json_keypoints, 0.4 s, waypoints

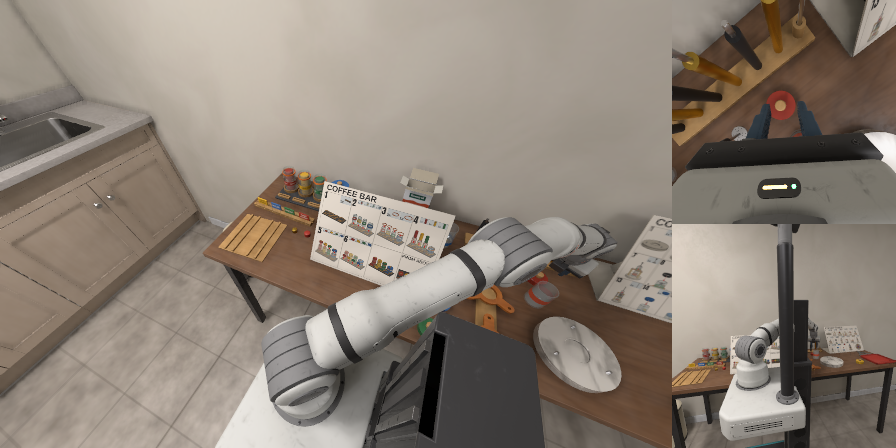R -513 -599 98, -23 -37 -90, -85 53 0, 38. Base. Head -66 47. Camera -44 77 757, 28 -62 -73, -91 -41 0
{"arm": {"points": [-484.9, -554.4, 206.0, -488.0, -614.2, 98.1, -537.2, -583.6, 98.1]}, "base": [0.0, 0.0, 0.000], "head": [-1.149, 0.820]}

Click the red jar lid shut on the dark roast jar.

{"arm": {"points": [-479.2, -562.6, 143.3, -482.6, -622.5, 35.4, -531.7, -591.9, 35.4]}, "head": [-1.148, 0.820]}
